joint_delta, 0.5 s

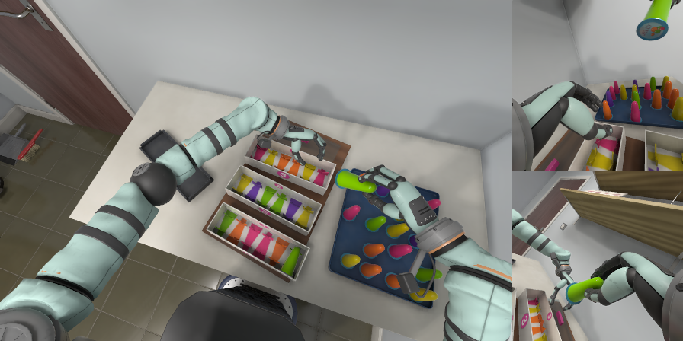R joints 20 35 6 133 83 -69 22, 447 -159 336, 42 55 -72, 60 43 68, 17, tips 13 24 104, 18 54 105, 3 54 105. L joints 69 19 -48 47 134 -69 -14, 563 -56 180, -38 -49 -78, -54 81 -25, 34, tips 10 -14 104, 17 -61 105, 3 -61 105. Torso joints 282. Base. Camera 237 -29 760, 39 17 -91, 31 -95 -5

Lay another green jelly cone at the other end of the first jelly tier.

R477415458495387522449485t501510497i500493498m500498500 L537524465554506481627504t503500500i501496500m500496500 B500500500
